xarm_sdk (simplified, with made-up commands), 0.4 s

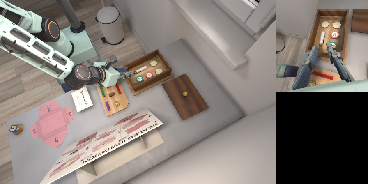R 329 261 117, -25 62 -75, 92 39 2, 30. Base. Camera 718 195 748, -39 10 -92, 44 89 -9
arm.set_servo_cartesian([329.4, 261.3, 117.4, 178.7, -41.7, 113.7])
arm.set_gripper_position(182)
base.move(0.0, 0.0, 0.0)

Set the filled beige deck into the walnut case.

arm.set_servo_cartesian([345.1, 169.3, 104.2, 178.9, -43.8, 98.6])
base.move(0.1, 0.1, 0.0)
